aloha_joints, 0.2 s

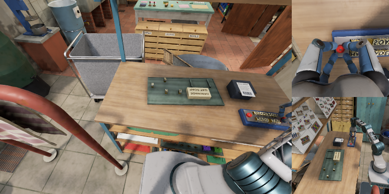R joints 77 -29 51 49 -1 80 -90, 437 -548 61, 0 0 -100, 74 67 0, 29, tips 0 -24 157, 24 0 157, 0 24 157, -24 0 157. Torso joints 545. Base. Camera 14 174 650, 60 9 -79, 15 -99 0
[1.350, -0.500, 0.885, 0.854, -0.012, 1.402, -1.573, 0.18, 0.000, -0.024, 0.157, 0.024, 0.000, 0.157, 0.000, 0.024, 0.157, -0.024, 0.000, 0.157, 0.545, 0.000, 0.000, 0.000]

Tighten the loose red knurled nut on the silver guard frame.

[1.360, -0.513, 0.894, 0.859, -0.010, 1.388, -1.701, 0.18, 0.000, -0.024, 0.158, 0.024, 0.000, 0.157, 0.000, 0.024, 0.157, -0.024, 0.000, 0.157, 0.546, 0.000, 0.000, 0.000]
